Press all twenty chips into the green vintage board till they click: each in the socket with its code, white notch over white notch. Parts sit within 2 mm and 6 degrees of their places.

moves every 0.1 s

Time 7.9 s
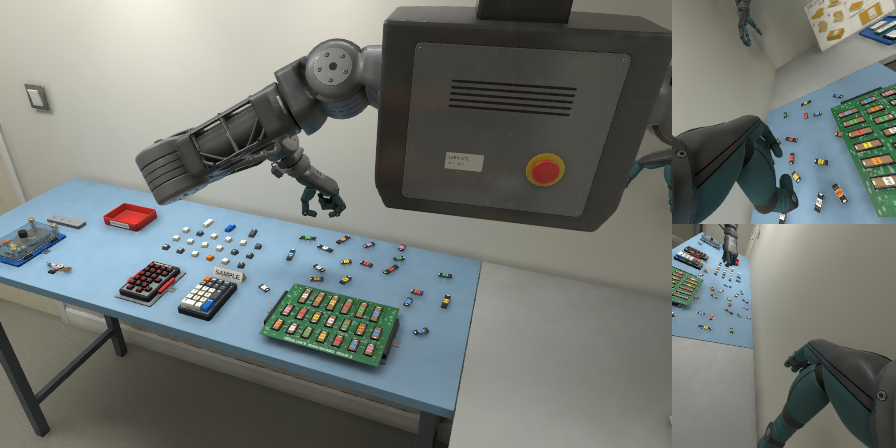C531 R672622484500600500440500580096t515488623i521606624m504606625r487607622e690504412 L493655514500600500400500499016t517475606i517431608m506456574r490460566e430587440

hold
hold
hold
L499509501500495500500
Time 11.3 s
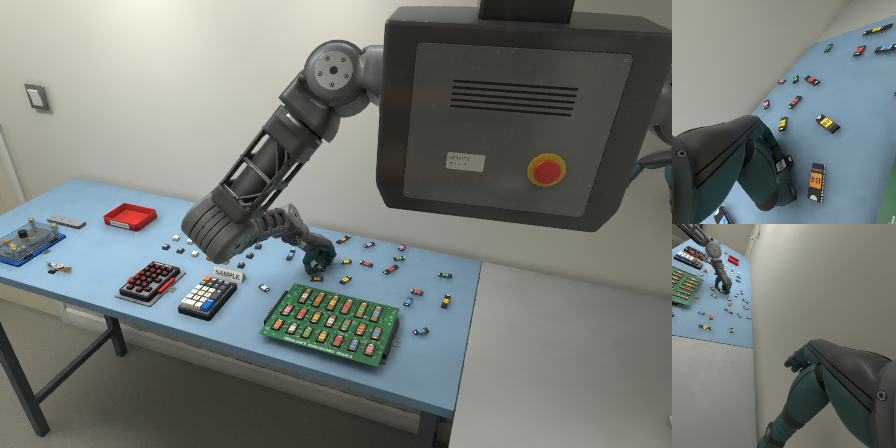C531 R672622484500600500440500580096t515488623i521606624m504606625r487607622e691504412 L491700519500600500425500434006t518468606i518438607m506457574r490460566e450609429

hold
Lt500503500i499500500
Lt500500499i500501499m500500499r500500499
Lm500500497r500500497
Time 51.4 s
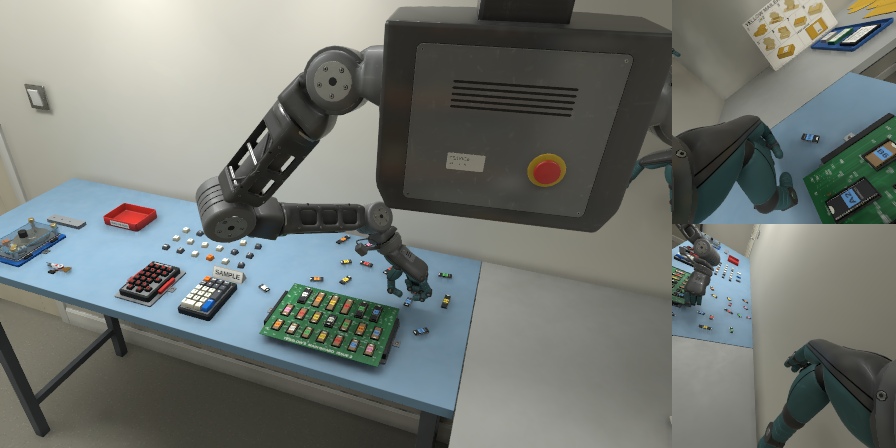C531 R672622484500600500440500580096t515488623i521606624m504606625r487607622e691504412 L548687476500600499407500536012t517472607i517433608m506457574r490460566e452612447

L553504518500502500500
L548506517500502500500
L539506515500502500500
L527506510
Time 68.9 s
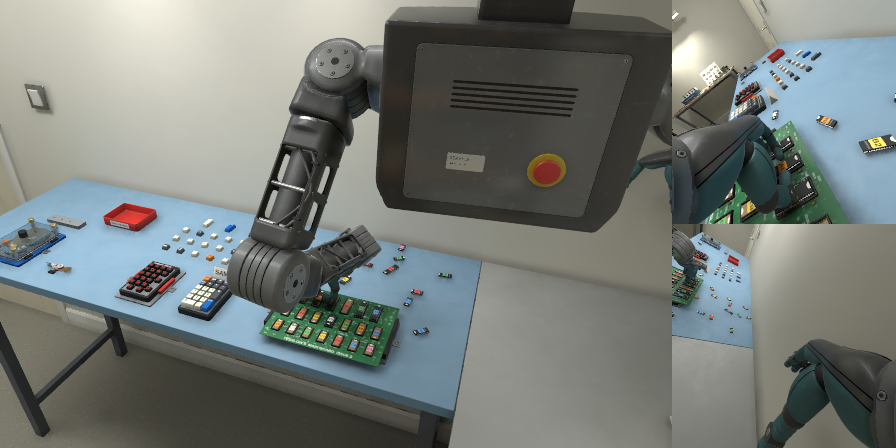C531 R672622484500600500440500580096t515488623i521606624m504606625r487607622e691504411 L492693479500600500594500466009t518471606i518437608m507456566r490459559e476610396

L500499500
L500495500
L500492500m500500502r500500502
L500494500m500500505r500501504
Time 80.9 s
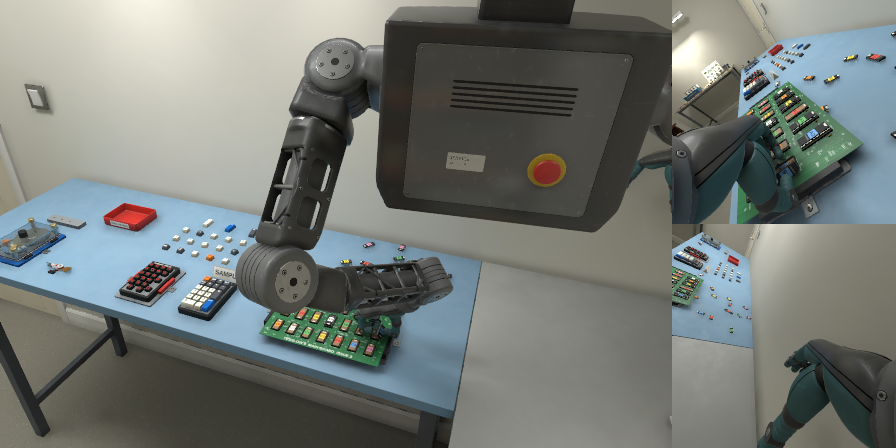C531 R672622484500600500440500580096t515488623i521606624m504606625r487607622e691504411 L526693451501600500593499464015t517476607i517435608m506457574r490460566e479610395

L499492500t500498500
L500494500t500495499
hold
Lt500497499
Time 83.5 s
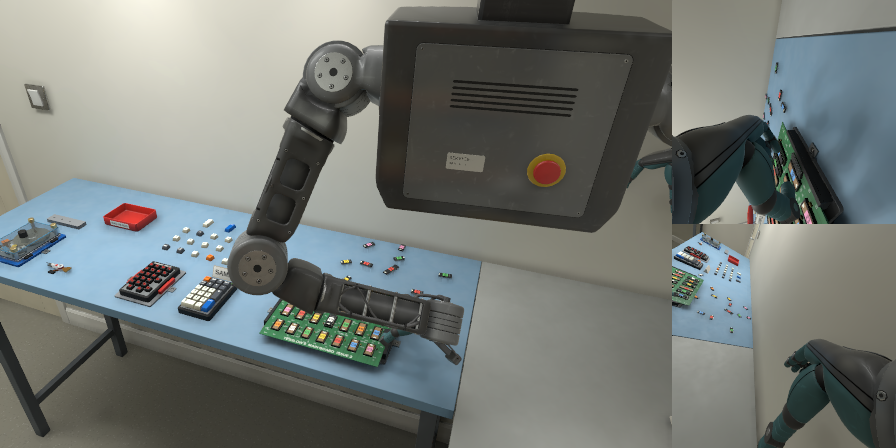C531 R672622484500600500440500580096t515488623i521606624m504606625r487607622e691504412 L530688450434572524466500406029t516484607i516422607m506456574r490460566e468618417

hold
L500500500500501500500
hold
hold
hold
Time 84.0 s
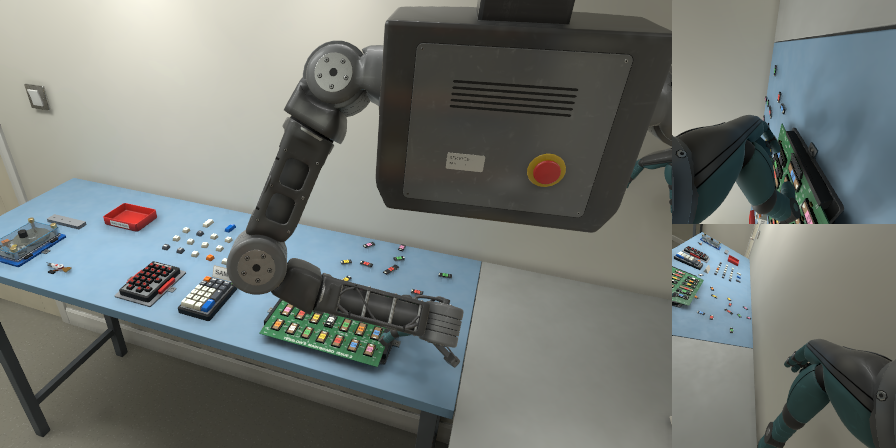C531 R672622484500600500440500580096t515488623i521606624m504606625r487607622e691504411 L530688450434571525464500407029t516484607i516422607m506456574r490460566e468618417

L499506501501499504500
L498512502503498507500
L499512502503498506500
L499509501501499503500
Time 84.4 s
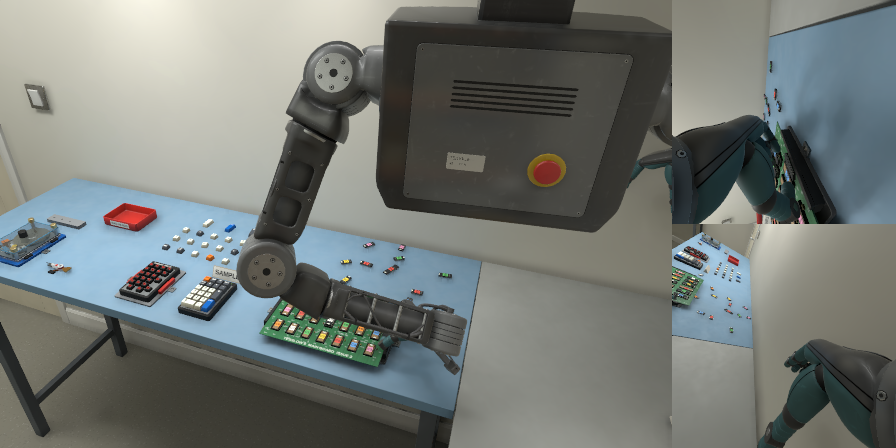C531 R673622484500600500440500580096t515488623i521606624m504606625r487607622e691504411 L530691450429566526466500406029t516484607i516422607m506456574r490460566e472620417

L499506500
L499505500
hold
hold
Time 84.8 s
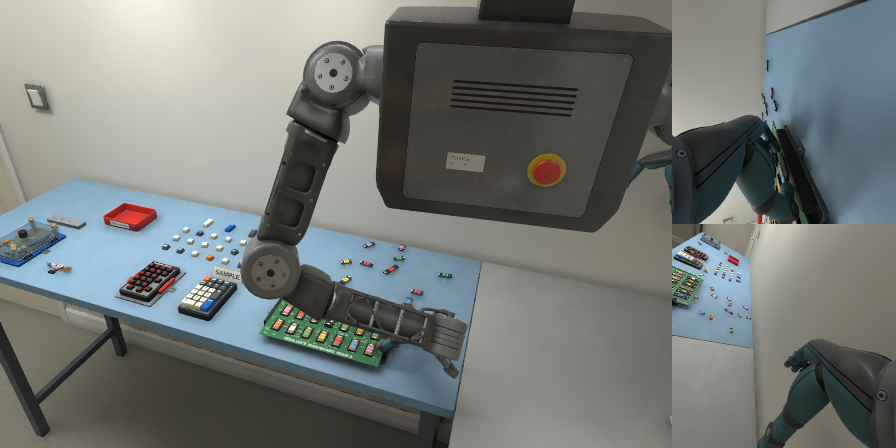C531 R672622484500600500440500580096t515488623i521606624m504606625r487607622e691504411 L529693450428565525467500406029t515483607i516422607m506456574r490460566e473620417

Lt502494500i500506501
Lt503487500i501511501
Li501512500
Li501512500
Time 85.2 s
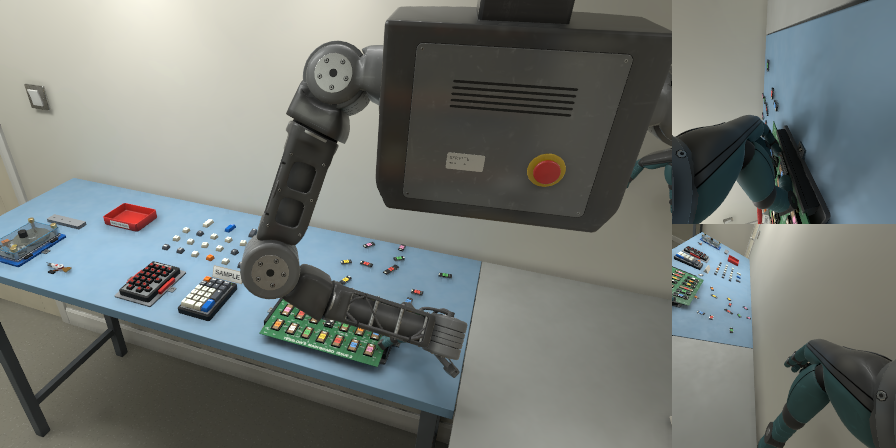C531 R672622484500600500440500580096t515488623i521606624m504606625r487607622e691504411 L529693451429565525467500406017t516475607i517429608m506456574r490460566e473620417

Lt501503499i500501499
Lt501502498i501503497m500500499r500500498
Lt501499498i501505497m500500497r500500497
Lt501497499i501506498
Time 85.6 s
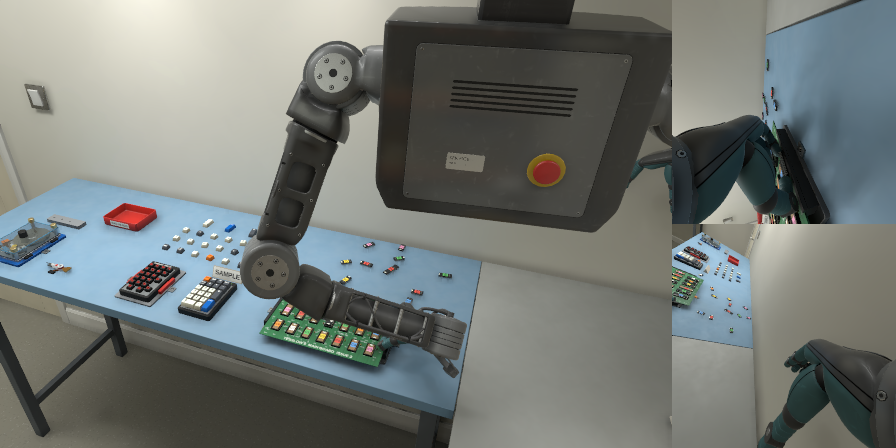C531 R672622485500600500440500580096t515488623i521606624m504606625r487607622e691504411 L529693451428565525467500406018t516477606i517431607m506456572r490460564e473620417

Lt501495499i501507499m500500497r500500497
L500498499t501494499i501508499m500500497r500500497
L501496499m500500497
L503496500498500495500t501495498i501506498m500500497r500500497
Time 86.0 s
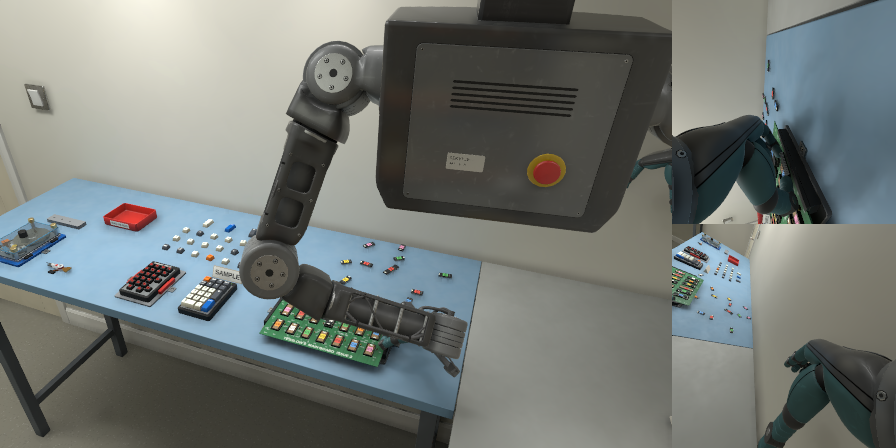C531 R672622484500600500440500580096t515488623i521606624m504606625r487607622e691504411 L530692450429566525467500406018t516477607i517432608m506456569r490460561e473620417

L506497500496500489500t501497499i501504499m500500497
L509498501493500480500i500503499m500500497r500499498
L513499501490500473500t500498499m500499498
L515499502489500470500r500498499e469487514
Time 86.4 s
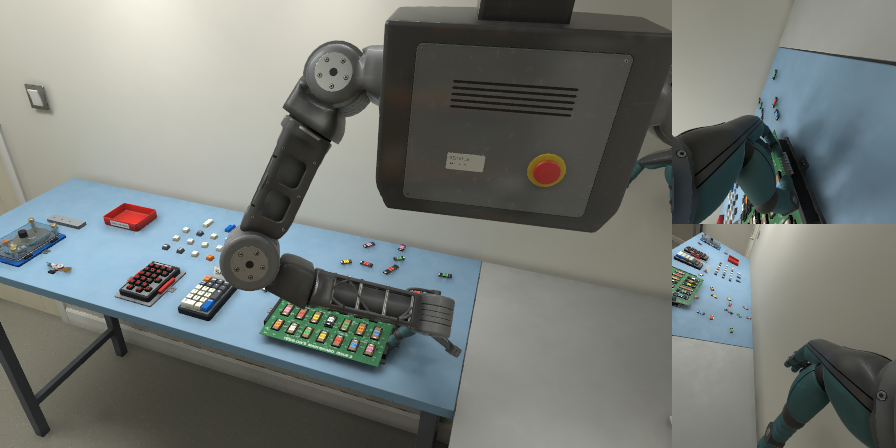C531 R672622484500600500440500580096t515488623i521606624m504606625r487607622e691504411 L535692450453587516467500406018t517476607i517432608m506456565r490459558e465617418

L516500501489500469500e469486517
L516500501489500469500e469485518
L515500501489500469500t499498499e471485519
L515500502489500469500t499497498i501505498
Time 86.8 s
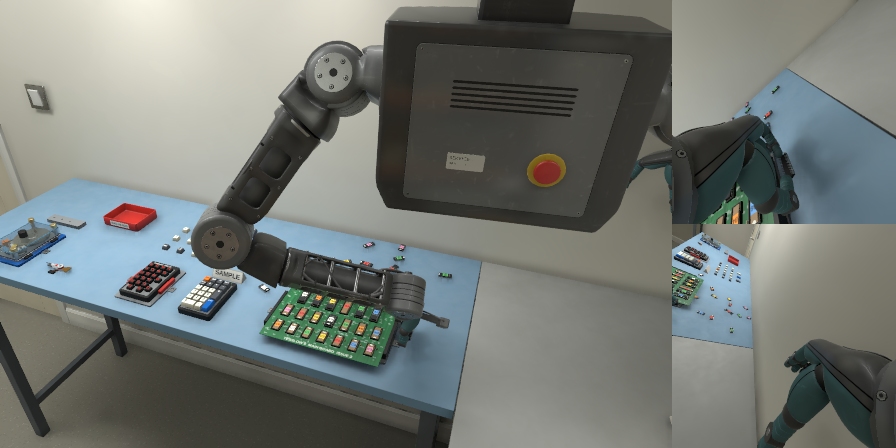C531 R672622484500600500440500580096t515488623i521606624m504606625r487607622e691504411 L544693450496600501467500406018t517476607i517431608m506455565r490458558e453611426

L515500502489500469500t499496498m500500499r500500499
L515502501489500469500i501506497r500499499
L515505501489500470500t500495498i501507497m500500498r500499498
L513506501490500474500i501508497
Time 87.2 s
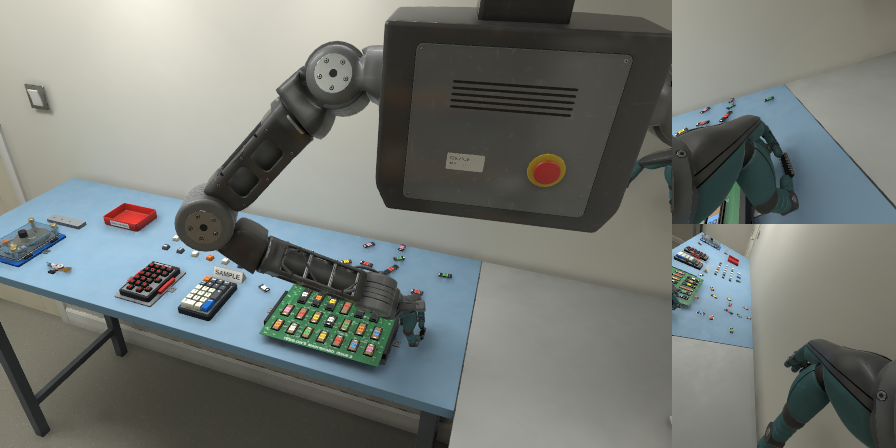C531 R672622484500600500440500580096t515488623i521606624m504606625r487607622e691504411 L552693450539591486467500406018t517476607i517431608m506455564r490457556e445606432

L511506500492501479500
L507505499495501486500i501507497
L504504500497500492500t500498499i501504498
Lt499499499m500500501r500501501
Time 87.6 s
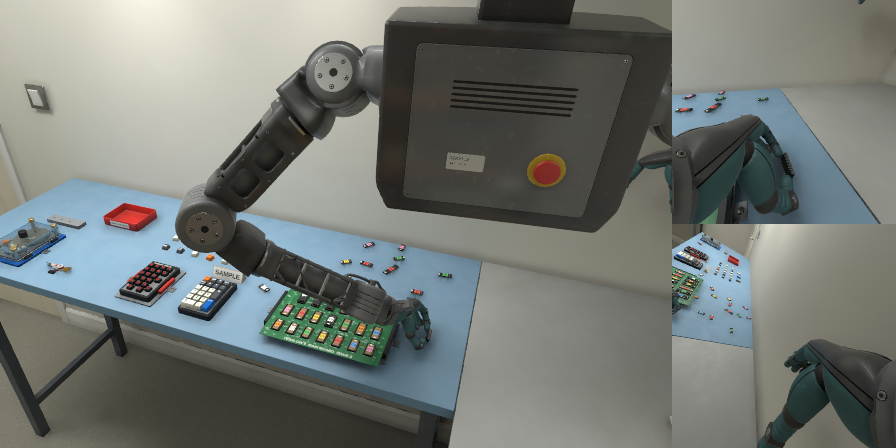C531 R672622484500600500440500580096t515488623i521606624m504606625r487607622e691504411 L555695450554581480466499406018t517476607i517431608m506455563r490457556e445605431

Lm500500502r500501502
hold
hold
hold
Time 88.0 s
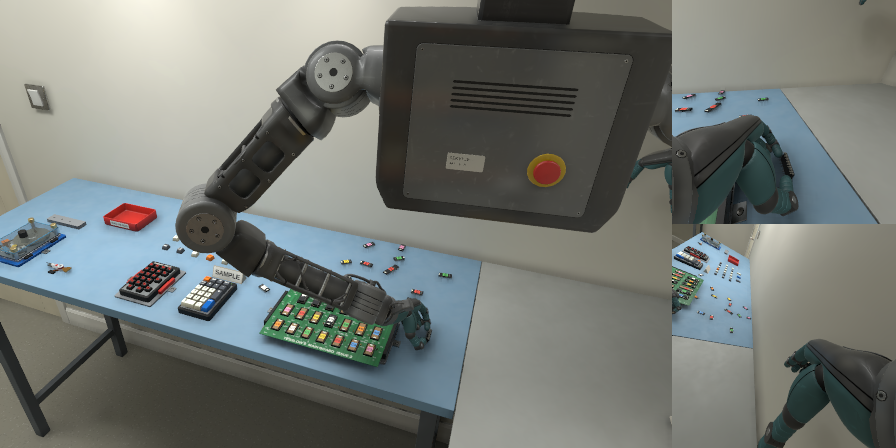C531 R672622484500600500440500580096t515488623i521606624m504606625r487607622e691504411 L555695450555581480466500406018t516476607i517431608m506455565r490458558e445605431

L500504500500500499500
L500508499499500498500e503503499
L500508499499500498500e503503499
L499505501499500498500e502501499
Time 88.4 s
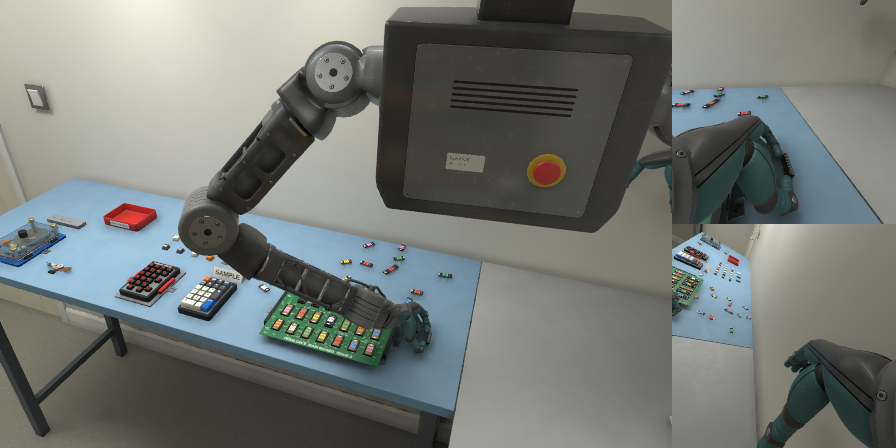C531 R672622484500600500440500580096t515488623i521606624m504606625r487607622e691504411 L555697450557580479466500406018t516476607i517431608m506455565r490458558e446606430

L498504501e501500499
L497502501
L497501501
L497501501
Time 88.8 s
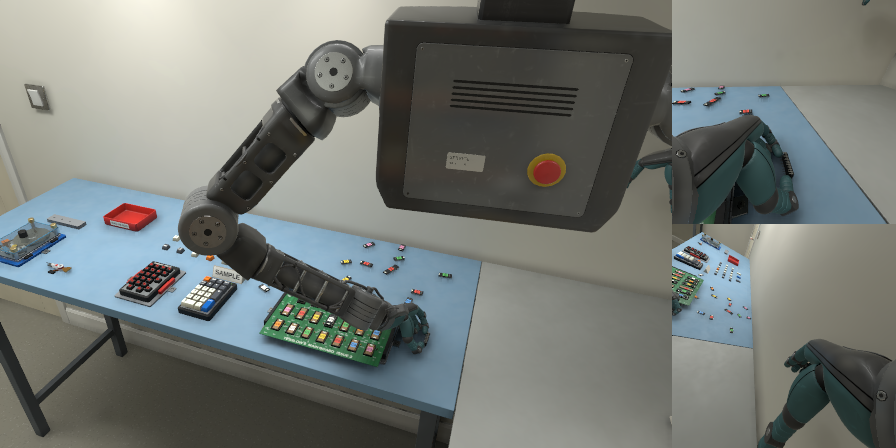C531 R672622484500600500440500580096t515488623i521606624m504606625r487607622e691504411 L554698450557579479466499406018t516476607i517432608m506455565r490458558e446606430

L498501501
Lt501498499i500504499m500501501r500500501
Lt501498500
Lt501498500i500502500m500500501
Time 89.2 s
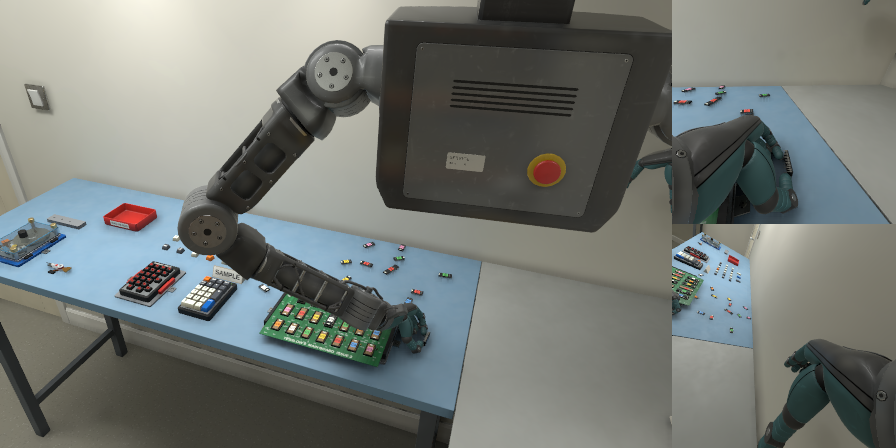C531 R672622484500600500440500580096t515488623i521606624m504606625r487607622e691504411 L554698451557579479466499406012t517474606i518437606m506456566r490458558e446606430

Lt500497500i500503500m500499499r500500499
Lt501496499i501504500m500499498
Lt501495499i501504499r500499498
Lt501495499i501504499m500500498
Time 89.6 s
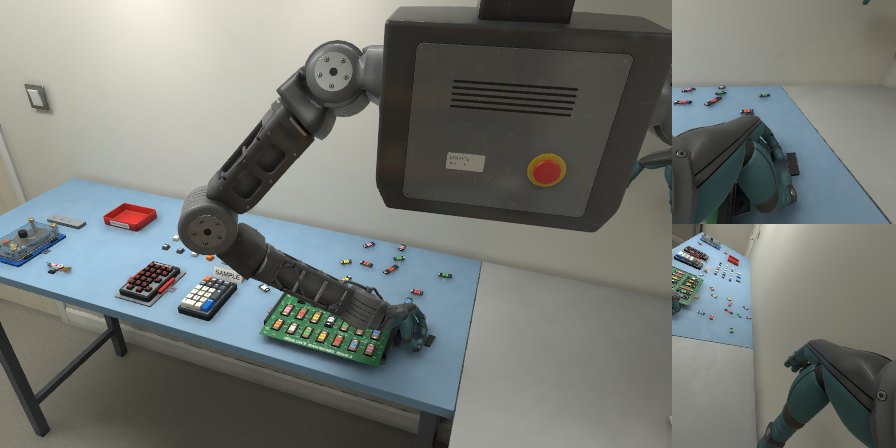C531 R672622484500600500440500580096t515488623i521606624m504606625r487607622e691504411 L554698451557579479466499406005t518468605i519442605m506455564r490457557e446606430

Lt500495499i500505499
Lt500495499
Lt500496499i500504500
Lt501496499i501504499
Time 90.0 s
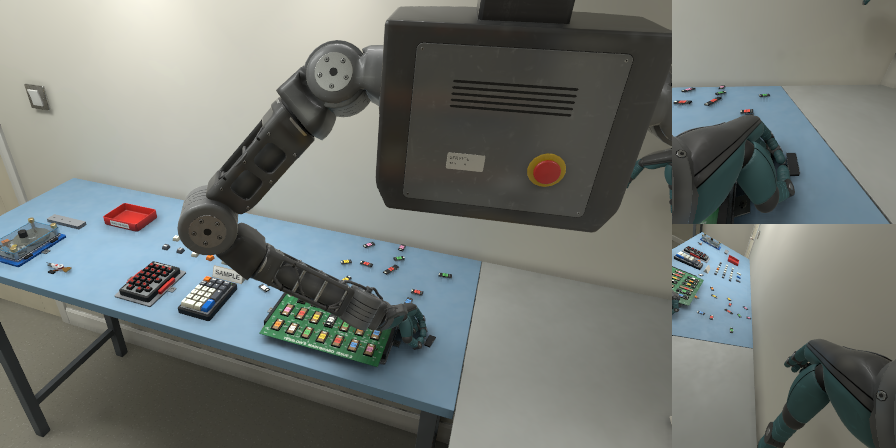C531 R672622484500600500440500580096t515488623i521606624m504606625r487607622e691504411 L554698451557579479466499406000t518463604i519446605m506455563r490457556e446606430

L500496500t500498500i500502500m500500501
L500488500t500504502i499494501m500502503r500502504
L500484500501503502500t499510503i498487503m500500506r500501506
L501487499503508506500t499512504i498486503m500501506r500502509
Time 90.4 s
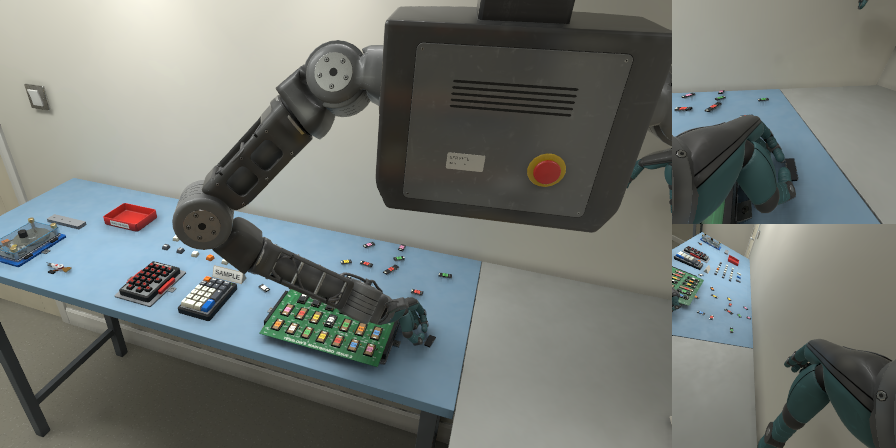C531 R672622484500600500440500580096t515488623i521606624m504606625r487607622e691504411 L553694450555581478463499407006t518469606i518438607m506456567r490458561e444604432

L503489500506516511500i499491501m500500505
L504488498510524516500t500503500m500500506
L503489497514530519500
L502494495517533520500
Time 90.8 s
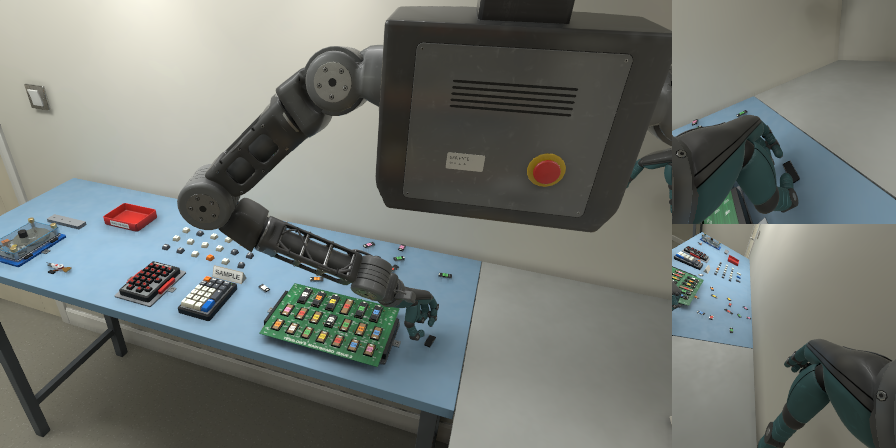C531 R672622484500600500440500580096t515488623i521606624m504606625r487607622e691504411 L554690449526594478433501426014t517474607i517432607m506456574r490459566e443604448

L502498494519534518500e512507535
L503499494521534516500
L502500495523534513500
L503500494524534509500
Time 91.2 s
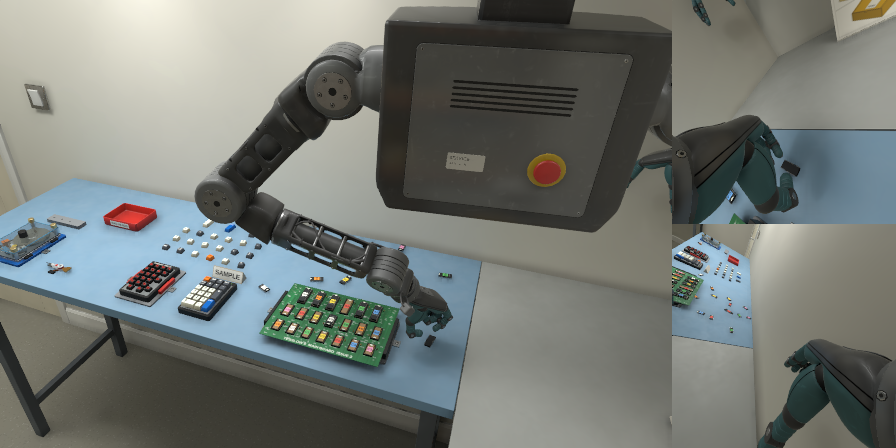C531 R672622484500600500440500580096t515488623i521606624m504606625r487607622e691504412 L554690448499600504406501467014t517474607i517432607m506456574r490459566e448607459

L501500494526533506500
L501500494526533503500e505502509
L500501493526533500500e502499509
L500504495526533497500e499497507
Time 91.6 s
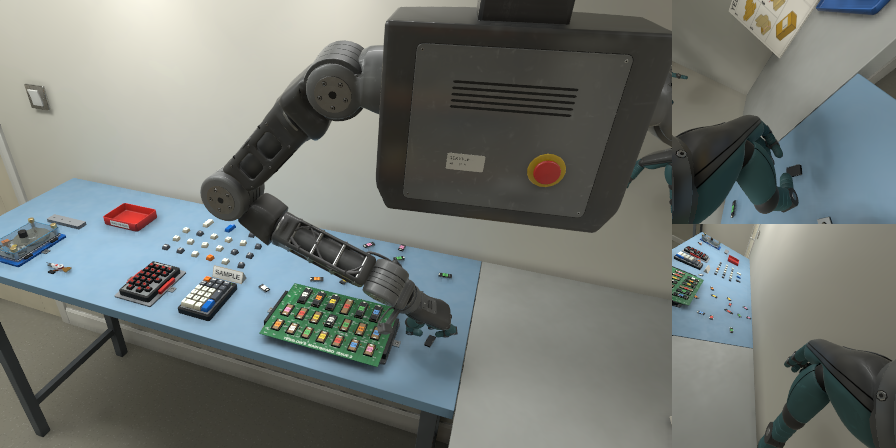C531 R672622485500600500440500580096t515488623i521606624m504606625r487607622e691504411 L554690447508591541401501516014t517474607i517432607m506456574r490459566e450608463

L499506494524530495500e497496504
L499508496519525493500e497496503
L499508497513519494500
L499507498507512496500
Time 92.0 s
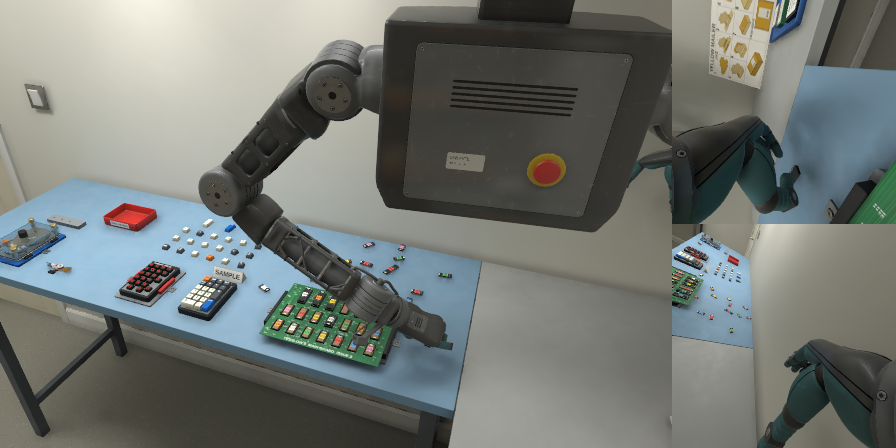C531 R672622484500600500440500580096t515488623i521606624m504606625r487607622e691504411 L555692446532576557412501548014t517474607i517432607m506456574r490459566e449607464

L500504499504506498500
hold
hold
hold
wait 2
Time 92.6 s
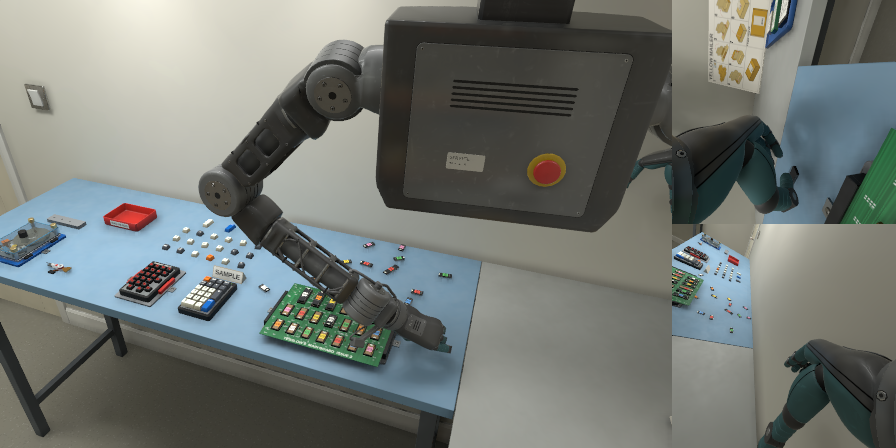C531 R672622484500600500440500580096t515488623i521606624m504606625r487607622e691504412 L555693446534574557414501551014t517474607i517432607m506456574r490459566e449607464

L502503503
L504507506
L505511509
L505512510
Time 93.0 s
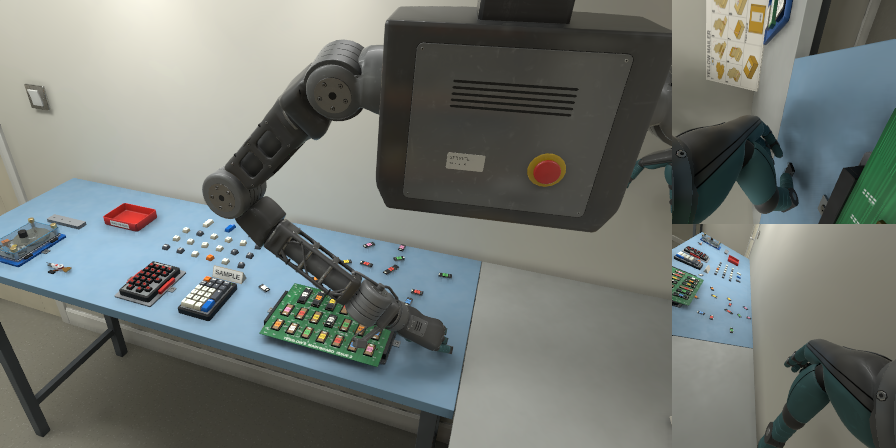C531 R672622484500600500440500580096t515488623i521606624m504606625r487607622e691504412 L557696448534574557414501550014t517474607i517432607m506456574r490459566e450608464

L504510508
L503506504
hold
L500502501t500501500
hold
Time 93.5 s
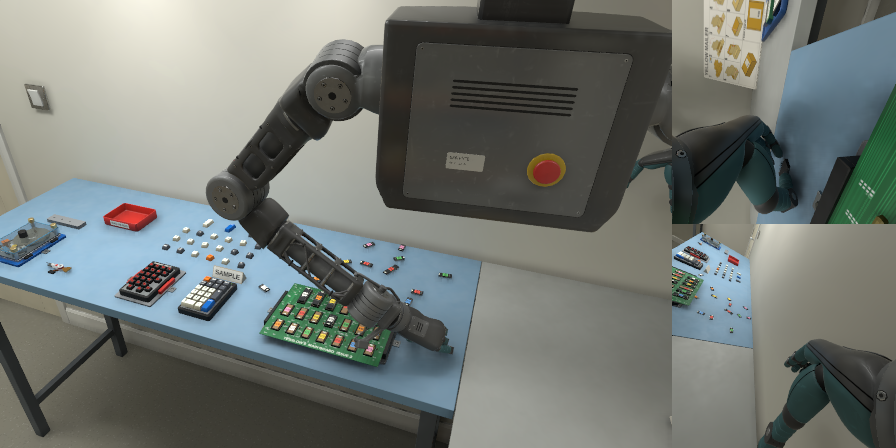C531 R672622484500600500440500580096t515488623i521606624m504606625r487607622e691504412 L558698450534575557414501551015t517474606i517433607m506456574r490459566e452609465

Li499499501
Lt501495501i500505501
Li500500501
Lt501496499i501503499m500500499r500500499
Lt501495498i501506498m500500497r500500497
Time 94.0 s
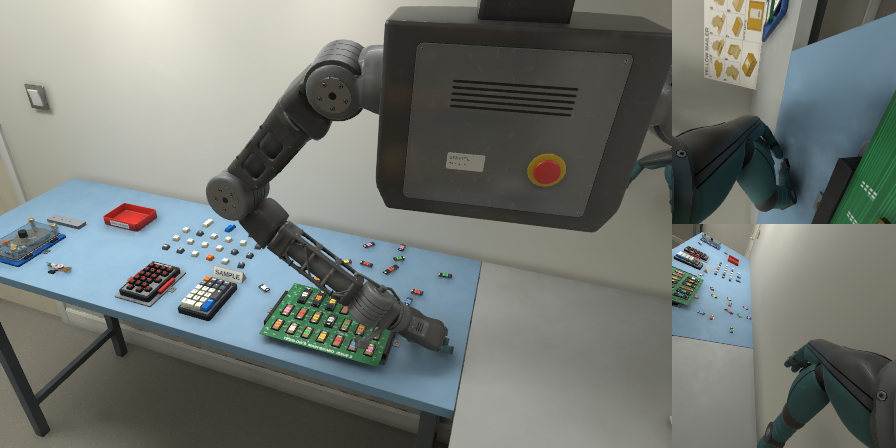C531 R672622484500600500440500580096t515488623i521606624m504606625r487607622e691504412 L558698450534575557414501551011t517471606i517433607m506456574r490459566e452609465

L500501501t501495498i501507498
L499496501m500500497r500500497
L499489501500499500500t501496499i501504499m500500497r500500497
L500479504497495501500t500498499i500502500m500500497
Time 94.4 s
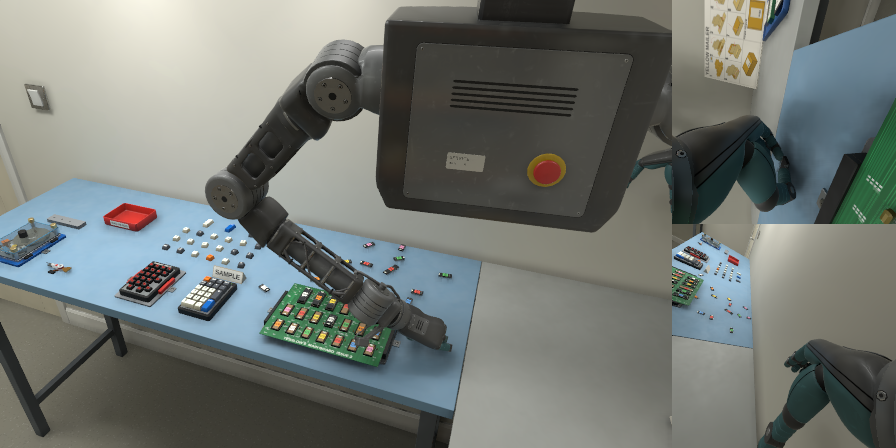C531 R672622484500600500440500580096t515488623i521606624m504606625r487607622e691504411 L557696450534575557413501550004t518467605i518439606m506456570r490459562e451609465

L502473508494490503500t500499500i500500501m500500497r500500497
L504474517490482505500t500499500i500501501m500500497e499495509
L505480523486476505500t500498500i500502500r500499498e503499509
L506488525483473504500i500503499
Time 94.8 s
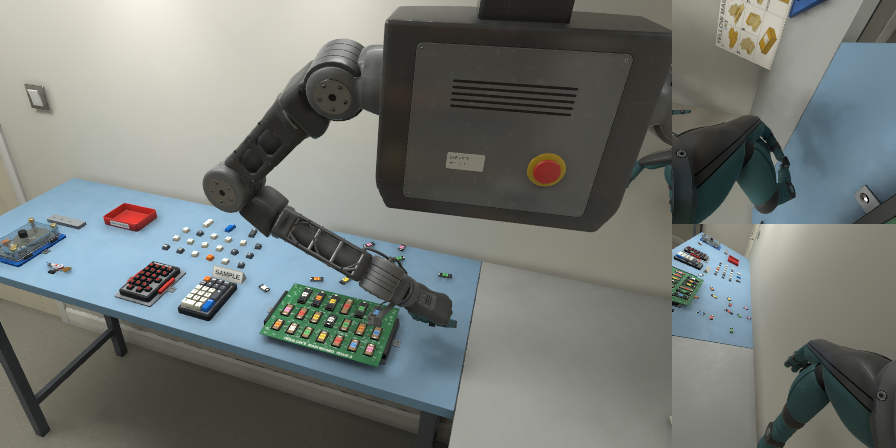C531 R672622484500600500440500580096t515488623i521606624m504606625r487607622e691504411 L558686456516584552404501528004t517467606i518439607m506456566r490459559e450606468

L505495524483472503500t500497499
L505499524483472501500
L504500525482472500500
L503500526482472498500
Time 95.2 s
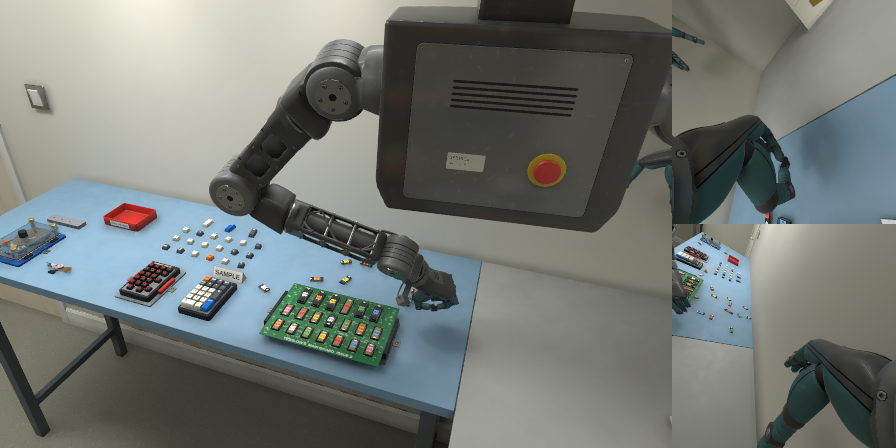C531 R672622484500600500440500580096t515488623i521606624m504606625r487607622e691504411 L559686466497595530401501487004t517467606i518439607m506456566r490458558e453608469

L503500526483472496500
L502501525484472494500e501501500
L502500526485472492500
L502499526486473491500
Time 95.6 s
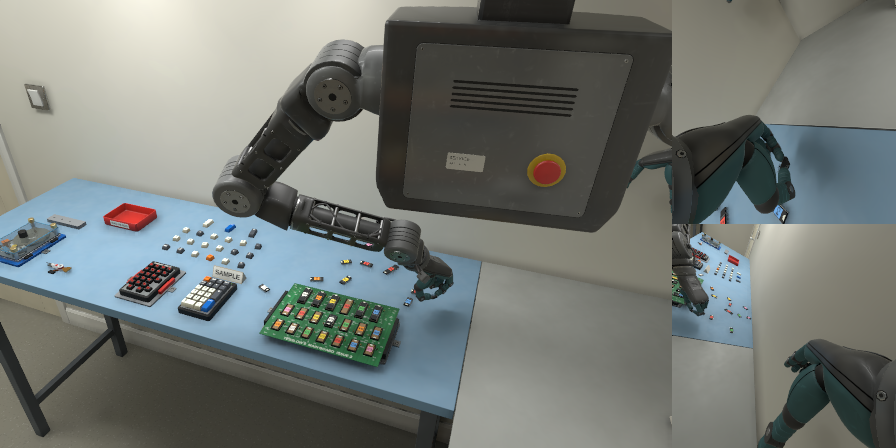C531 R672622484500600500440500580096t515488623i521606624m504606625r487607622e691504411 L560686476498600504415501448004t517467606i518439607m506456566r490458558e453609468

L502500525487473489500
L502501524488472488500
L502501524489472487500
L502501524490472485500
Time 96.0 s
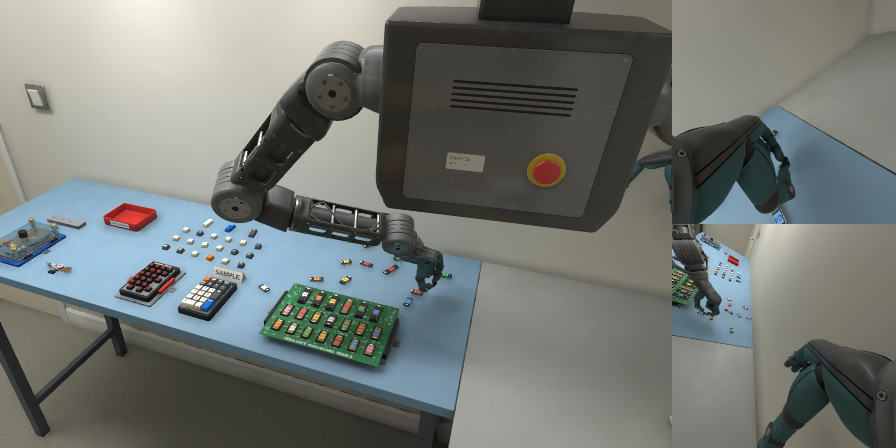C531 R672622484500600500440500580096t515488623i521606624m504606625r487607622e691504411 L562686486517598488442500418004t517467606i518439607m506456566r490458558e452610463

L501500524492472484500e500505482
L501500523494472484500
L502501523495472483500
L502501522497472482500t501496499i501504499m500499499r500499499
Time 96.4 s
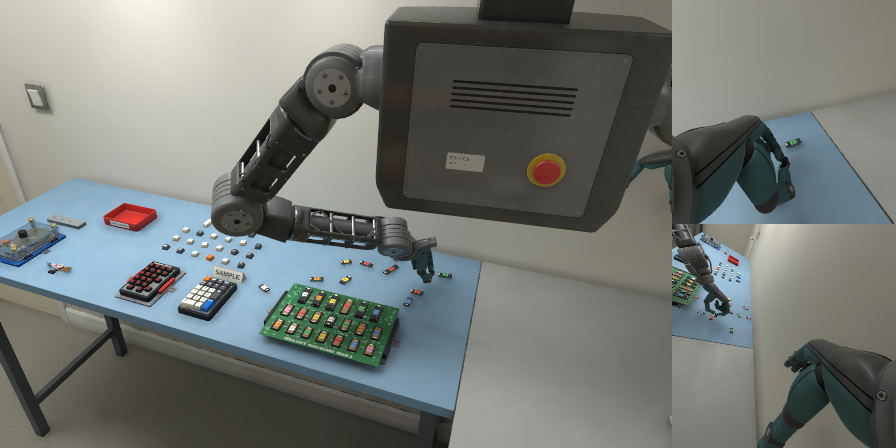C531 R672622484500600500440500580096t515488623i521606624m504606625r487607622e691504411 L564686497548588492485500401004t517467606i518439607m506456566r490458558e454615450

L502501522499472482500t501497499i501503499
L502501522501472483500t501496499
L503502521502472483500t500495498i500504498m500500499r500500499e531516456
L503503521504472483500i500505498m500500498e539516455
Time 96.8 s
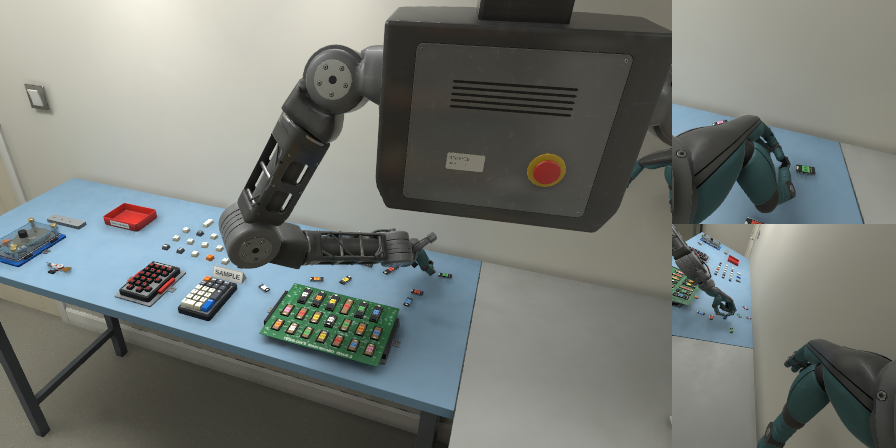C531 R672622484500600500440500580096t515488623i521606624m504606625r487607622e691504411 L565686508566573517525499403004t518467606i518439607m506455565r490458557e467621432

L503505521506473483500t501494497e547515458
L503507517506476486500t501495497r500499499e545511468
L503507513506481490500t501494497
L502504510504487493500t500495498
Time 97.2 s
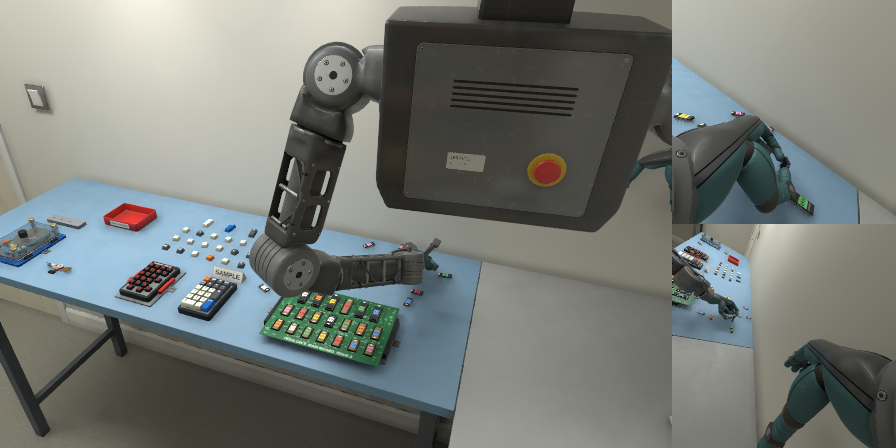C531 R672622484500600500440500580096t515488623i521606624m504606625r487607622e691504412 L566688515569559542552499415004t518467606i518439607m506455563r490457556e480624423

L501503506502493496500t500497499i501503499
L500504503501497499500i500502499m500500501r500501501
L500505501m500500502
L501504500r500501502
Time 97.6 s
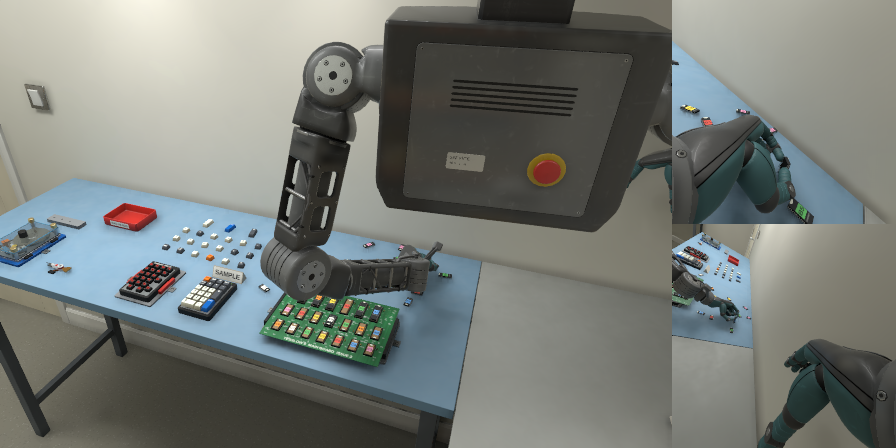C531 R672622484500600500440500580096t515488623i521606624m504606625r487607622e691504412 L566690517568556548558499418004t518467606i518439607m506455564r490458557e484625424

hold
hold
hold
hold
L500505500
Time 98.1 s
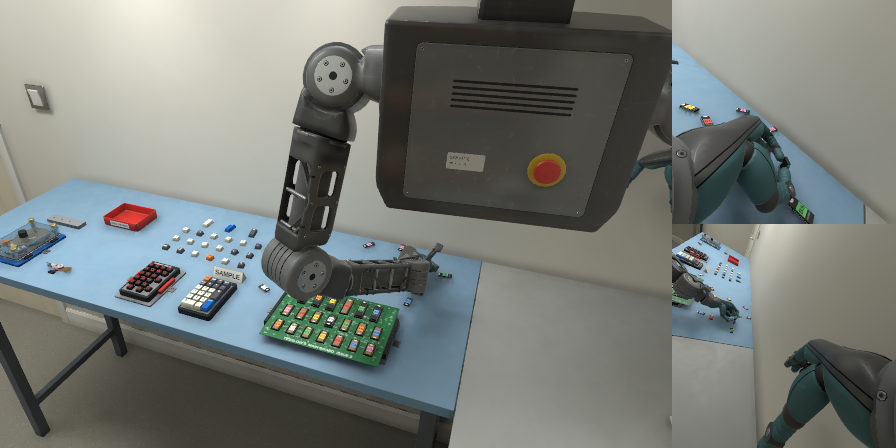C531 R672622484500600500440500580096t515488623i521606624m504606625r487607622e691504412 L566690517568556548558499418004t518467606i518439607m506455565r490458558e484625424

L500510500
L500510500
L500507499
L498504498
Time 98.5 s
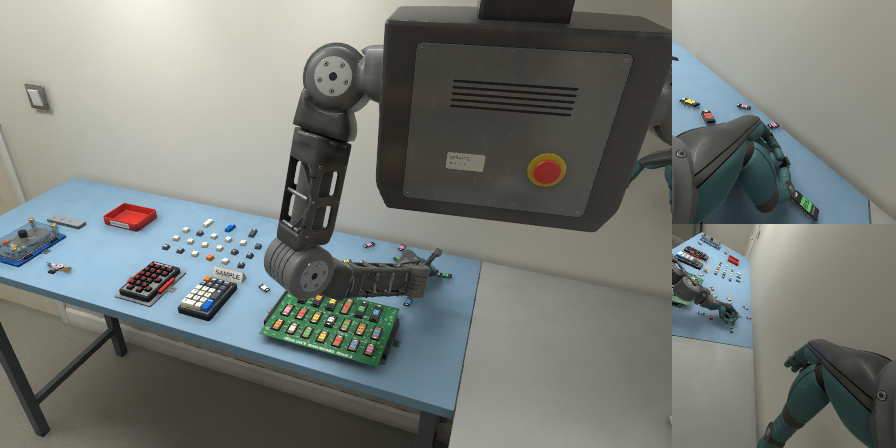C531 R672622484500600500440500580096t515488623i521606624m504606625r487607622e691504412 L566694517568556547558499418004t518467606i518439607m506455565r490458558e485626425

L496502498499500501500
L495502497498500503500t500497498i501503499
L496502497497500504500t500496498i501504499r500500499
L497503498497500505500t500495497i501504498m500500499
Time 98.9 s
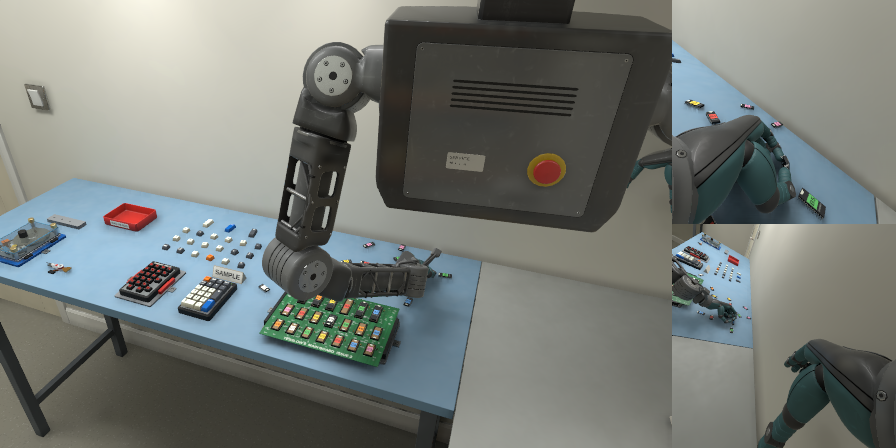C531 R672622484500600500440500580096t515488623i521606624m504606625r487607622e691504412 L565694515566559546558499418004t518467606i519440607m506455565r490458558e484626424

L497503498496500506500t500497499i500502499
L497503499496500507500
L498503499495500507500i500503499m500500501e499501503
L499502500i500502500r500500501
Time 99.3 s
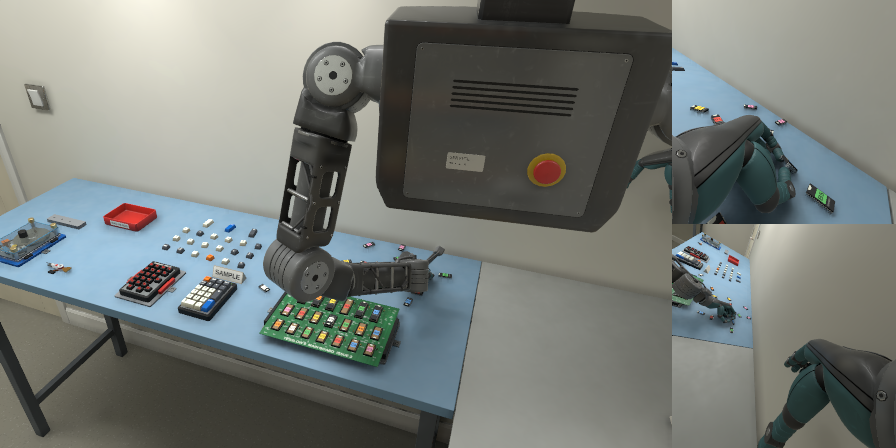C531 R672622484500600500440500580096t515488623i521606624m504606625r487607622e691504412 L563696514560568542558499418002t518465605i518441606m506455564r490458557e485626423

hold
L500500499t500498500i500502500
Lt500502501i500500501m500501509r500502508
Lt500499500i500502500m500501507r500502506
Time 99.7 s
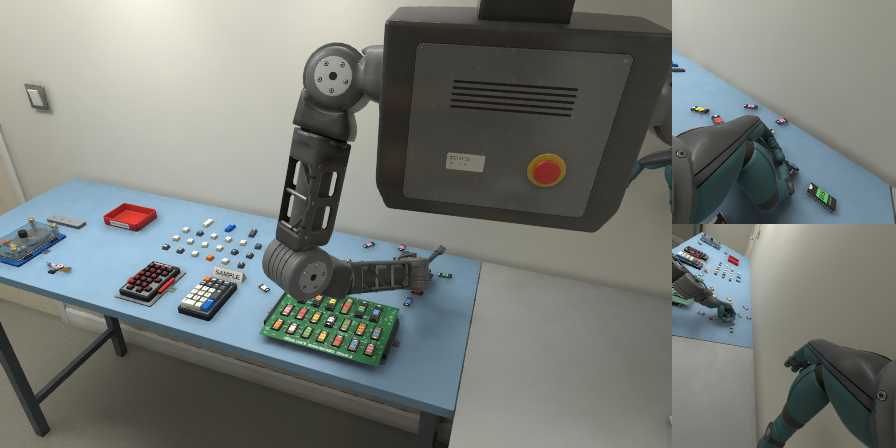C531 R672622484500600500440500580096t515488623i521606624m504606625r487607622e691504411 L563696514560569541558499418000t518463605i519442607m506456567r490459560e484626423

Lt500502501i500499501m500500507r500501506
Lt500503501i500496501
L499500500t499511501i498489501m500500502
L499500499r500500501
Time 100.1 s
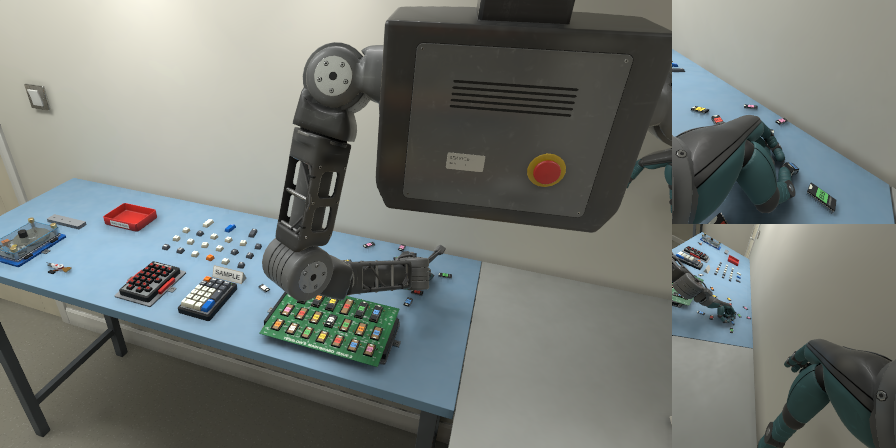C531 R672622484500600500440500580096t515488623i521606624m504606625r487607622e691504411 L563696514560569541558499418006t518468606i518438608m506456574r490460566e484626423

L496500498
L494500496
L491500494
L488500492
